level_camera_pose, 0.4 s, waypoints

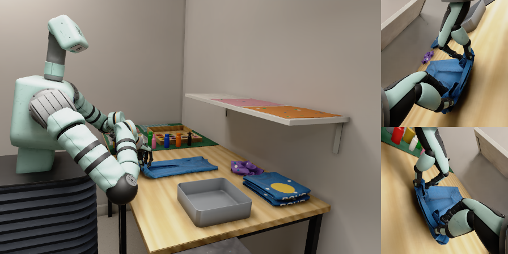R -180 406 1030, 3 100 3, 67 -5 74, 1, tips 13 29 106, 18 41 105, 3 43 106. L -225 407 1125, 4 100 0, -100 4 3, 1, tips 14 -30 105, 18 -44 106, 6 -43 105. Base. Camera 1242, 1 22 98, 100 -4 0
R455602507503600503567495574001t500500500i500500500m500500500 L444602531504600500400504503001t500500500i500500500m500500500 B500500500

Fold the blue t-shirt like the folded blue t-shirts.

R463593511505600505567493574000t504537479i497478487m502485492 L452593535507600500400507503000t503467482i497523487m498510494 B500500501
